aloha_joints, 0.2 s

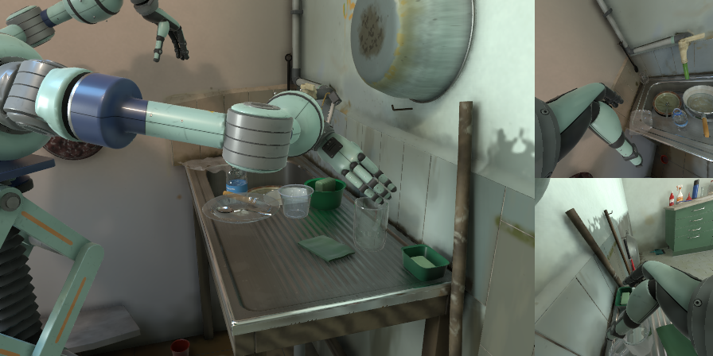R joints 57 75 -63 98 29 -114 174, 465 -655 155, 42 -61 -67, -83 -56 0, 91, tips 15 -7 124, 21 96 127, 4 101 126, -13 102 122. L joints 110 14 -78 82 -108 95 -114, 594 -5 387, 0 0 -100, -100 0 0, 96, tips 15 12 123, 21 -106 124, 4 -106 125, -13 -107 122. Torso joints 360. Camera -360 -877 445, 81 48 -32, 50 -86 -2
[1.926, 0.249, -1.362, 1.438, -1.883, 1.658, -1.997, 1.00, 0.015, 0.012, 0.123, 0.021, -0.106, 0.124, 0.004, -0.106, 0.125, -0.013, -0.107, 0.122, 0.999, 1.308, -1.094, 1.709, 0.511, -1.997, 3.032, 0.94, 0.015, -0.007, 0.124, 0.021, 0.096, 0.127, 0.004, 0.101, 0.126, -0.013, 0.102, 0.122, 0.360]

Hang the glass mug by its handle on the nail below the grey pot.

[1.925, 0.249, -1.363, 1.437, -1.883, 1.657, -1.997, 1.00, 0.015, 0.012, 0.123, 0.021, -0.106, 0.124, 0.004, -0.106, 0.125, -0.013, -0.107, 0.122, 0.949, 1.271, -1.049, 1.698, 0.484, -2.011, 3.039, 0.95, 0.015, -0.007, 0.124, 0.021, 0.100, 0.125, 0.004, 0.101, 0.125, -0.013, 0.102, 0.122, 0.360]
